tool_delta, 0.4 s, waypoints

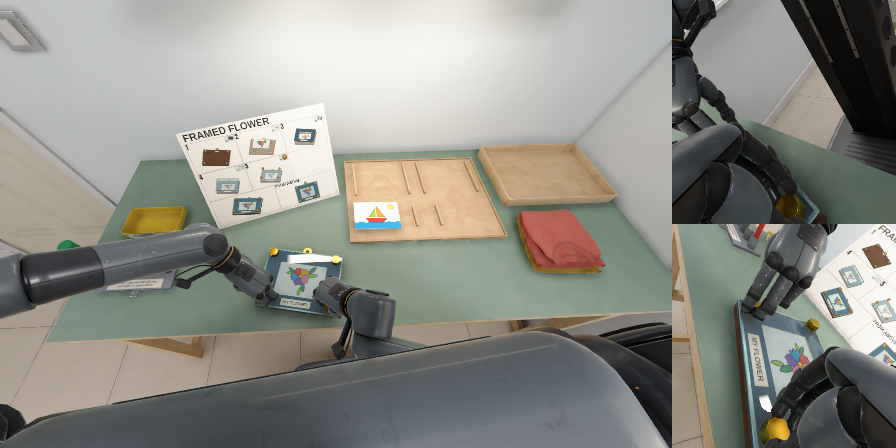R -17 666 179, 0 100 0, -71 0 71, 16, tips 17 31 123, 25 65 124, 6 62 124, -14 43 56. L -201 668 205, -1 100 -2, -91 0 41, 21, tips 19 -27 124, 25 -65 125, 6 -63 125, -13 -42 57. Base. Head -9 57. Camera 1469, 0 84 54, 100 0 0

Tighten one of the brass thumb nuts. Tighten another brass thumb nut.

R500500500500500500485t503516495i499486495m500495498r500500500 L500500499500500498510t498504500i500495500m500492499r500501508 B500500500
